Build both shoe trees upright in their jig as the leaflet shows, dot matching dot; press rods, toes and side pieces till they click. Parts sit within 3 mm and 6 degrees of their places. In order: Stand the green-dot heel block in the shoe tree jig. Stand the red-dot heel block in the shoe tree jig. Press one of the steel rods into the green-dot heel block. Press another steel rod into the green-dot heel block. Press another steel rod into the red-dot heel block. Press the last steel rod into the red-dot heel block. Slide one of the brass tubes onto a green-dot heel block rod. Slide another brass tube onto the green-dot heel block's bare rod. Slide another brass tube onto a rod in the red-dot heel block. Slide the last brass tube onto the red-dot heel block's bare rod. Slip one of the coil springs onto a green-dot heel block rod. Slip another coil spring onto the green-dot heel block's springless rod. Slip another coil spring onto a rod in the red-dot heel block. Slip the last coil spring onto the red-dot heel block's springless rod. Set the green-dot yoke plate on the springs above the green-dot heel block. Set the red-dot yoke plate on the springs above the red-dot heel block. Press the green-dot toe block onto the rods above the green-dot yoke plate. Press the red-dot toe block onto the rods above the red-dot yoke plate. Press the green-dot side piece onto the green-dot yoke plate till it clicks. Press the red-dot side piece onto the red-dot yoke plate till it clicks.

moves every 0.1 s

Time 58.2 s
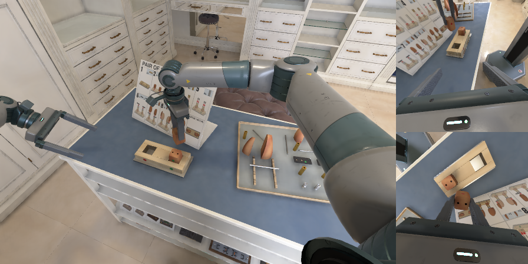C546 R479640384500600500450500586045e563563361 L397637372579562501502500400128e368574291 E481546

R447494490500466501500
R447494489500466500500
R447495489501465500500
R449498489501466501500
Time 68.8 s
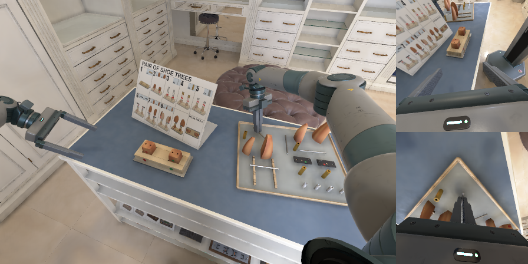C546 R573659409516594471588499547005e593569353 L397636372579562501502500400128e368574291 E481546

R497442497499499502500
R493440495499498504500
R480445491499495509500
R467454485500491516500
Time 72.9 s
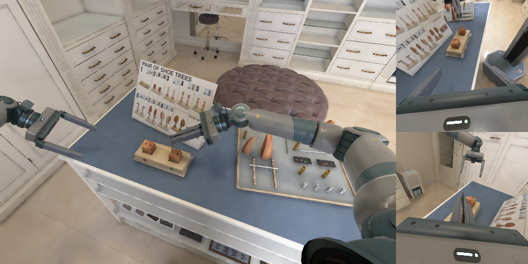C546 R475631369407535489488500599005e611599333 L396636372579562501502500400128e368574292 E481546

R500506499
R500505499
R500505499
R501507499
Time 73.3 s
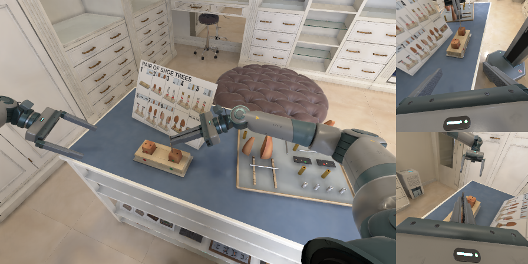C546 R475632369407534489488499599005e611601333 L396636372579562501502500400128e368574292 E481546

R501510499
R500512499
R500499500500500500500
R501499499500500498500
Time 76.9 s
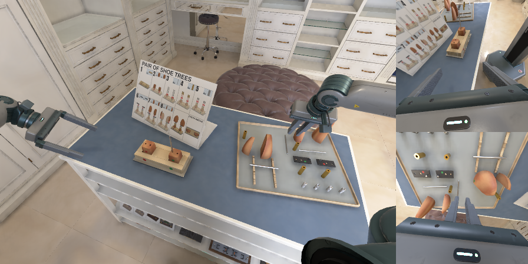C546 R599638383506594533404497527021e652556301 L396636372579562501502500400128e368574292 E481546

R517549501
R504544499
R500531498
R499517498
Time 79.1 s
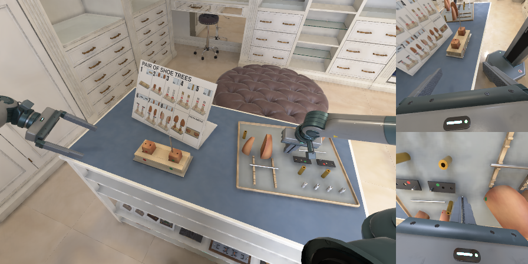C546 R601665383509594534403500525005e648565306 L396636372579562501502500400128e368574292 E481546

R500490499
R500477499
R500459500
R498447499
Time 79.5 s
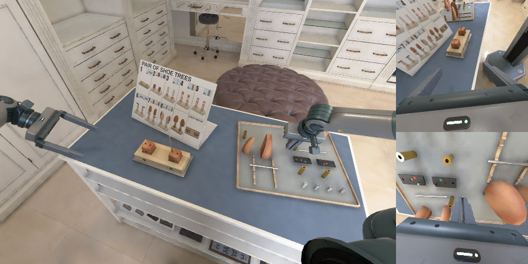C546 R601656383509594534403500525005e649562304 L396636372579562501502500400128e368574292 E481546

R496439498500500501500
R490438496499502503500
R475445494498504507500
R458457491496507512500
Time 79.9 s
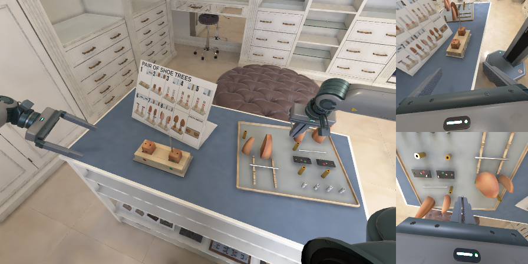C546 R595636382505594533404495528005e651556301 L396636372579562501502500400128e368574292 E481546

R443472488495510516500e492503517
R435485487494511519500e489505521
R431492487493512521500e487510522
R431495487493512521500e487511522
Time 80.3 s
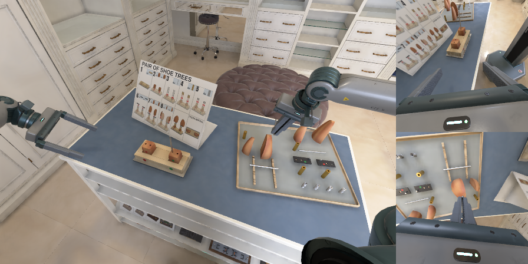C546 R572631378486596526413476543005e648558307 L396637372579562501502500400128e368574292 E481546

R431496487492512521500
R430495488492511521500
R430495489491511520500
R431494491490511520500
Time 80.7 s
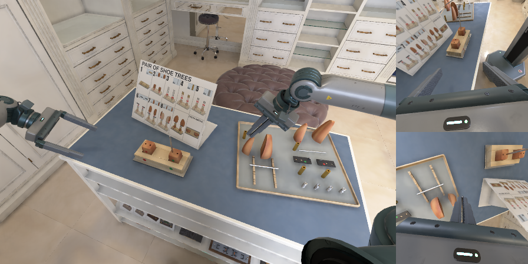C546 R547629375466592519428461558005e643563315 L396636372579562501502500400128e368574292 E481546

R431494493489511519500
R431494494488511519500
R430493495487511519500
R431493496487510519500
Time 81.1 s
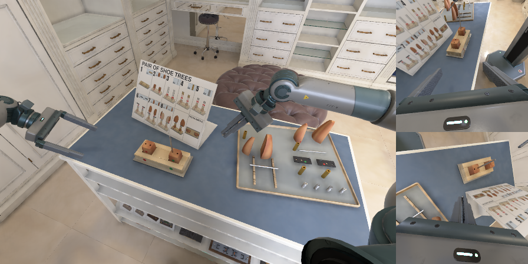C546 R522627373447584512447457573005e634570325 L396636372579562501502500400128e368574292 E481546

R431493498486509519500e468522526
R432493499485509518500
R432492501484509517500
R432493502484508517500
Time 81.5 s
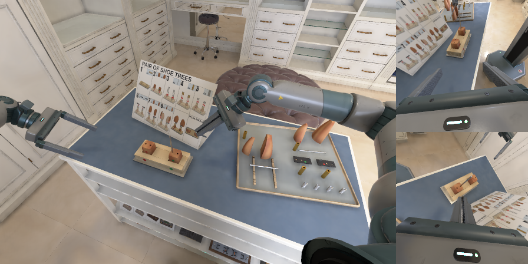C546 R497625374431572503465463586005e623578334 L396637372579562501502500400128e368574292 E481546

R432492504484507517500
R433492505483507516500
R433492506482506516500
R434492507482506515500
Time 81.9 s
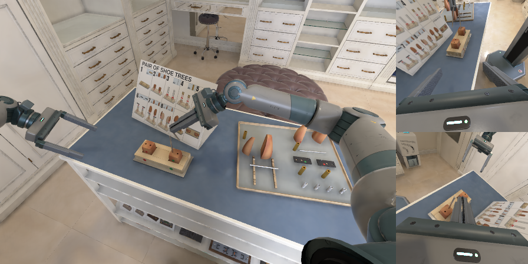C546 R473623376418557494478478595005e607589341 L396637372579562501502500400128e368574292 E481546

R436493508482505515500
R440493508483505514500
R449496507486504512500
R461499505489504509500
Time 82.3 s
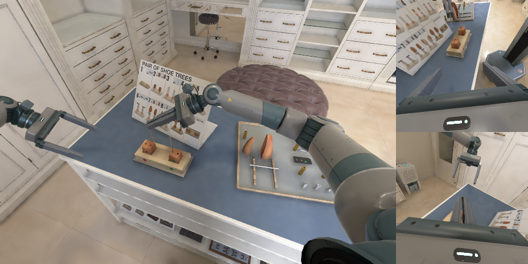C546 R452621379409541488485495599005e589599345 L397637372579562501502500400128e368574291 E481546

R474502503493503507500
R484505501495502504500
R493505500
R498503500499501501500
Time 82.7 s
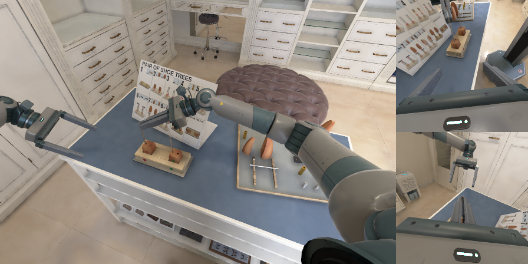C546 R446623380407536488488500599005e582604344 L397637372579562501502500400128e368574291 E481546

hold
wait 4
R501499499
R502499499
hold
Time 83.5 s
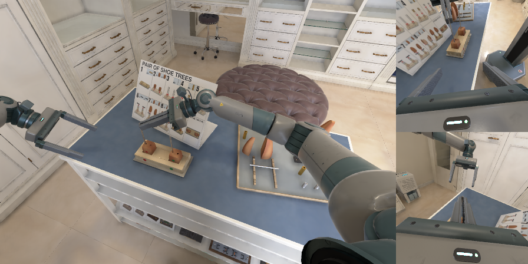C546 R446623380407535489488500599005e582604344 L397637372579562501502500400128e368574291 E481546

hold
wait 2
R500501500
R500503501
R500504501
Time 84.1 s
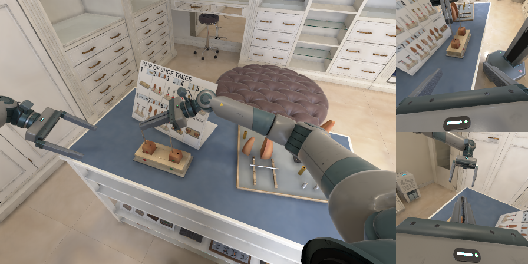C546 R446624380407535489488500599005e582605344 L397637372579562501502500400128e368574291 E481546

R501504500
R501505499
R501505499
R500505499
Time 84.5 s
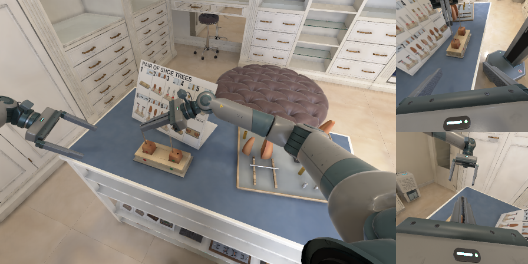C546 R447626381407535489488500599005e582606343 L397637372579562501502500400128e368574291 E481546

R500505499
R501505499
R501505499
R501505499
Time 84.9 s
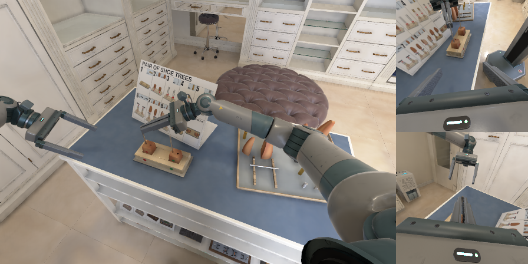C546 R446628381407535489488500599005e581607343 L397637372579562501502500400128e368574291 E481546

R501505499
R501506499
R501508499
R501510499
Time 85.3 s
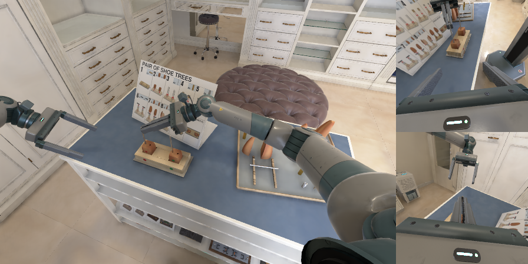C546 R446629381407534489488500599005e581608342 L396636372579562501502500400128e368574292 E481546

R501512499
R500500500500500500500
R500500499500500498500
hold
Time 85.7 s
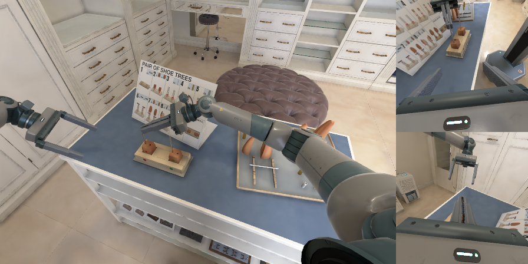C546 R446629381406533489488500599005e581609342 L396637372579562501502500400128e369574292 E481546

hold
hold
hold
hold
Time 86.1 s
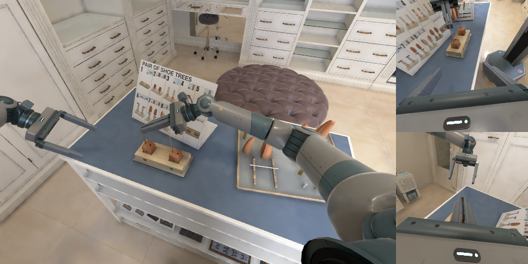C546 R446629381407534489488500599005e581608342 L397636372579562501502500400128e368574292 E481546

R501499499
R501491498500500499500
R501480498
R502463498
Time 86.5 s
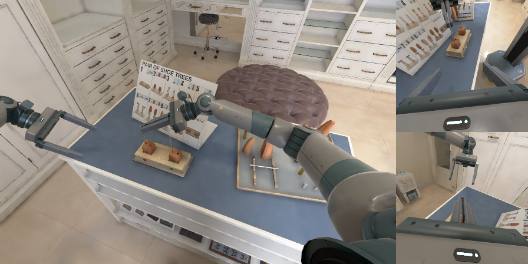C546 R446626381407535489488500599005e582606343 L397637372579562501502500400128e368574291 E481546

R505451497
R515447493500499500500
R527450488
R538455484
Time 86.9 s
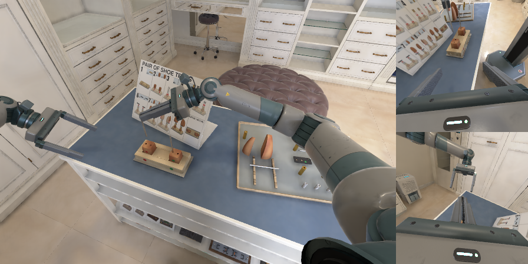C546 R451609379407536489488500599005e588597346 L397637372579562501502500400128e369574291 E481546

R545459481
R547462480500499500500
R547464480
R547470480
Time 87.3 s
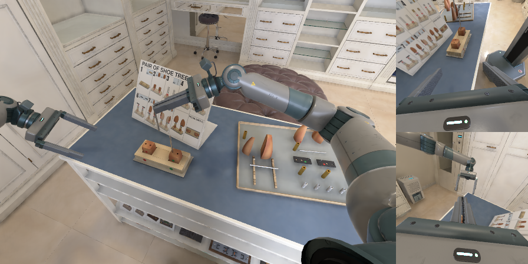C546 R467595372407536489488500599005e604589342 L396636372579562501502500400128e368574292 E481546

R545482481
R534510485
R520536490
R508555495e505524485
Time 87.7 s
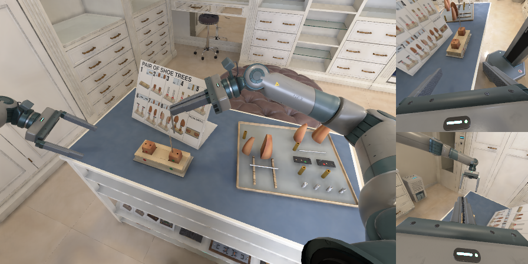C546 R480596367407536488488500599005e616588335 L396636372579562501502500400128e368574292 E481546

R502560498
R500556499
R500549498
R501535498
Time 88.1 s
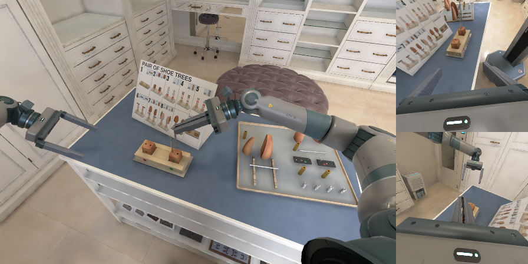C546 R480617367407535488487500599005e616597330 L397637372579562501502500400128e368574292 E481546

R501523498
R500512499
hold
hold
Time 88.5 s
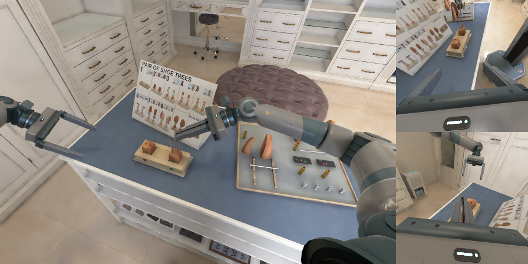C546 R480623367407535488487500599005e615600329 L396637372579562501502500400128e368574292 E481546

R500499499
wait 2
R500500499
R501502498500500501500
R501504498500500502500
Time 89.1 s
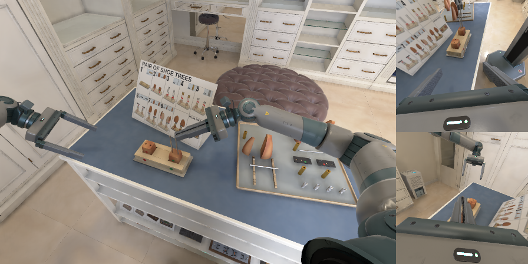C546 R481624367407535488487500599005e615601329 L396637372579562501502500400128e368574292 E481546

R500505498
R500507498
R500509498
R500512498
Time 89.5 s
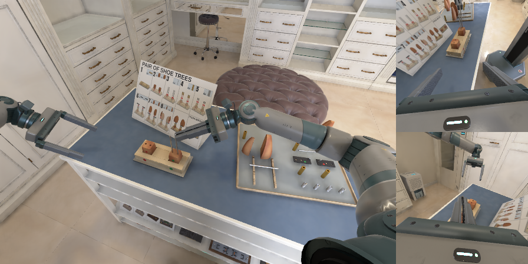C546 R481624367406532488488500599005e615603328 L396637373579562501502500400128e368574292 E481546

R500514499
R500500499500500498500
hold
hold
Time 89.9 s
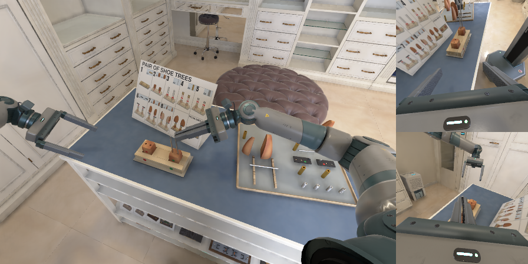C546 R480624367406532488488500599005e615603328 L396637372579562501502500400128e369574292 E481546

hold
hold
hold
R501497498500500498500
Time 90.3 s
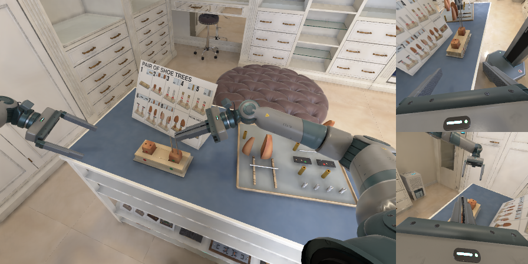C546 R481624367406533488488500599005e615602328 L396636372579562501502500400128e368574292 E481546

R501495499
R500494499
hold
hold
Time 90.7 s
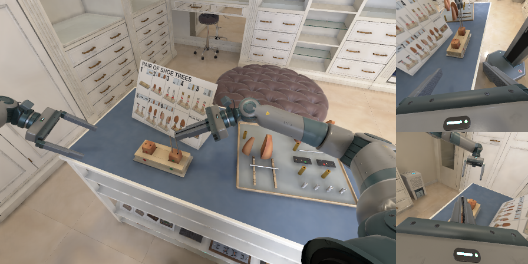C546 R481623367407534488488500599005e615601328 L396637372579562501502500400128e368574292 E481546

hold
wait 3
R500502501500500502500
R500504502500500504500
R499503502500500504500
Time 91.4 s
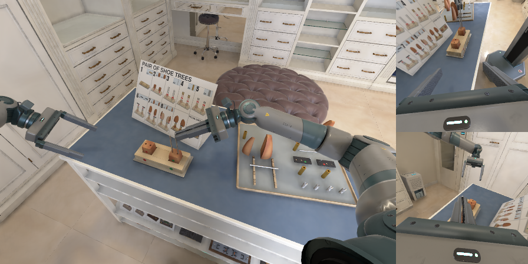C546 R481624367406532488487500599005e615602328 L396637372579562501502500400128e368574292 E481546

hold
hold
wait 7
R499499498
hold
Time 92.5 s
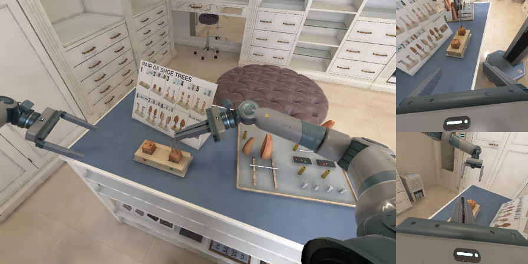C546 R480624368406531488488500599005e614604327 L396637372579562501502500400128e368574292 E481546

hold
hold
R501500499
R501502499
R501504499
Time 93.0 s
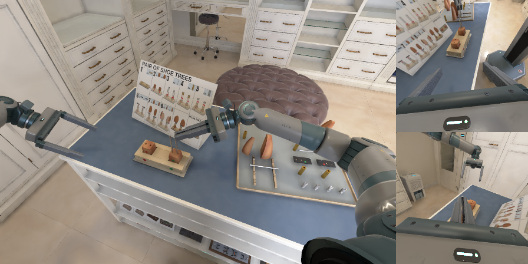C546 R480624368406531488488500599005e614604327 L396637372579562501502500400128e368574292 E481546

R501505498
R501505498501500500500
R500505499
R500505499
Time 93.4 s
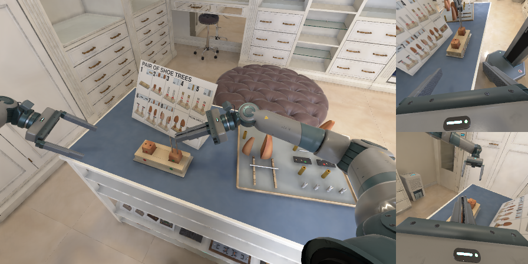C546 R480626367406531488488499599005e614605326 L396637372579562501502500400128e368574292 E481546

R500506499
R500506499
R500506499
R500505499
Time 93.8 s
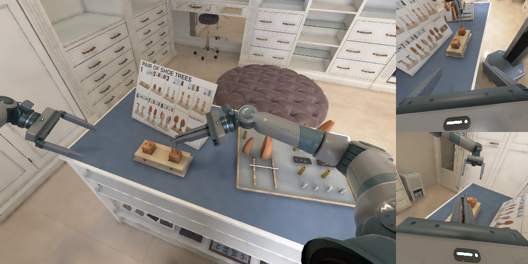C546 R480629367405531488487499599005e614606326 L396637372579562501502500400128e368574292 E481546

R500506499
R500508499
R500511499
R500513499
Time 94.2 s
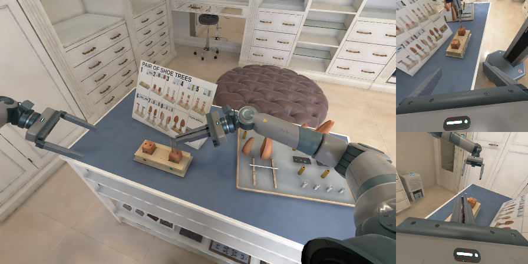C546 R480629368405529488488499599005e613608326 L396637373579562501502500400128e368574293 E481546

R500500500500500499500
R500500499
hold
hold
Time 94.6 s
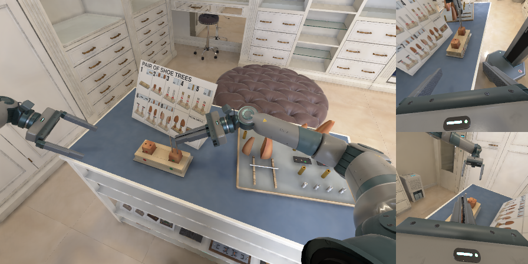C546 R480629368405529488487500599005e613608325 L397637372579562501502500400128e369574292 E481546

hold
hold
R501500499500500498516
hold
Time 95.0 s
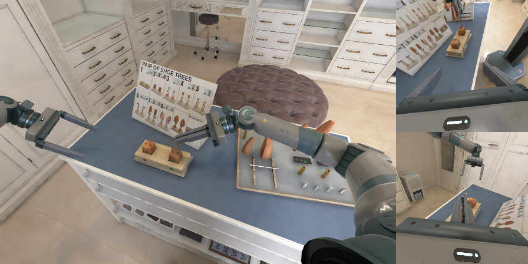C546 R480629368405529488488499599005e613607325 L396637372579562501502500400128e368574292 E481546

R501500499
hold
R501498498501500499500
R507497497504499497500
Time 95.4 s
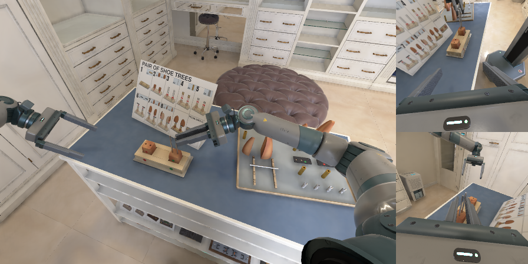C546 R481629367406531488487500599021e614607326 L396637372579562501502500400128e368574292 E481546

R516496497507497494500
R531501496513493489500
R544507495518491484500
R553513495522488481500
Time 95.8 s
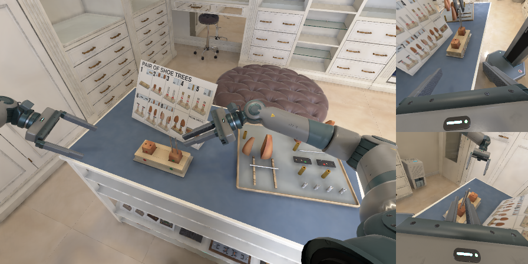C546 R490630366411544487480487597021e620599326 L396637372579562501502500400128e368574292 E481546

R558516495524487479540
R559518495523485478540
R560518495522484478540
R560517495521482477540
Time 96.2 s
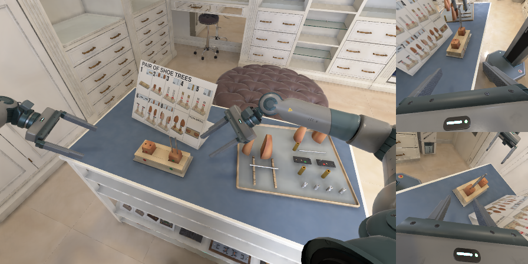C546 R508635365425566489461470587069e630587323 L396636372579562501502500400128e368574292 E481546

R561517494519481477540
R561516495518480477528
R561516495516479477500
R561515495514478477500
